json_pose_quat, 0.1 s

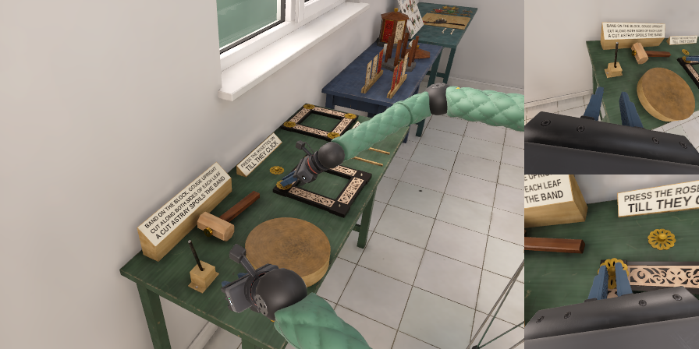R 910 -67 825, 72 15 -67, 20 -98 0, 15. L 728 528 994, 71 -34 -61, -43 -90 0, 30. Base. Camera 375 1005 1688, 42 -71 -57, -86 -50 -1
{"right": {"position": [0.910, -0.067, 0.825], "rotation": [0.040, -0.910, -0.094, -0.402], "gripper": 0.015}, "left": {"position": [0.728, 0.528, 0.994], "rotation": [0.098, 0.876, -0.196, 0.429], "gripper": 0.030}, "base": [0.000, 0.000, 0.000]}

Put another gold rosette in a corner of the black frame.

{"right": {"position": [0.910, -0.067, 0.823], "gripper": 0.000}, "base": [0.000, 0.000, -0.001]}
